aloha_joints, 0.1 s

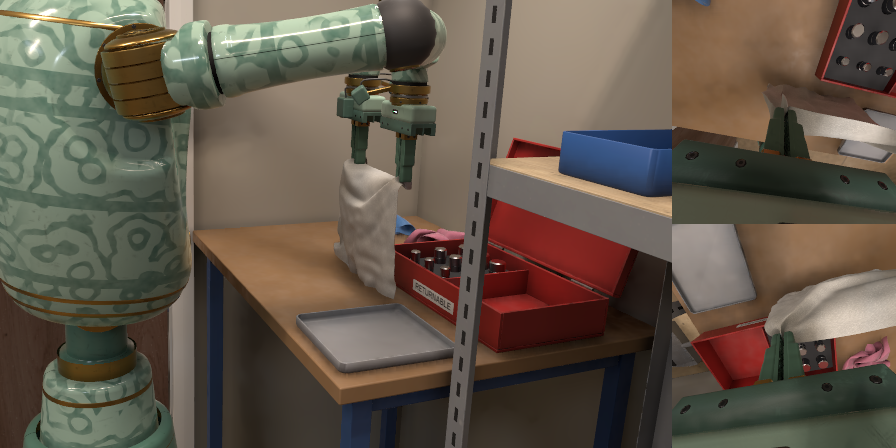R joints 109 24 -102 89 -109 102 -148, 501 -103 224, 0 -1 -100, 1 100 -1, 3. L joints 100 21 -89 86 -123 114 28, 502 80 223, 0 1 -100, 0 -100 -1, 3. Torso joints 371. Base. Camera -109 -1181 449, 40 88 -25, 91 -40 5
[1.748, 0.371, -1.560, 1.503, -2.150, 1.987, 0.483, 0.03, 1.902, 0.426, -1.775, 1.553, -1.909, 1.781, -2.591, 0.03, 0.371, 0.000, 0.000, 0.000]

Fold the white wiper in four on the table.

[1.706, 0.400, -1.546, 1.592, -2.183, 1.980, 0.544, 0.05, 1.877, 0.456, -1.775, 1.640, -1.931, 1.752, -2.520, 0.05, 0.371, 0.000, 0.000, 0.000]
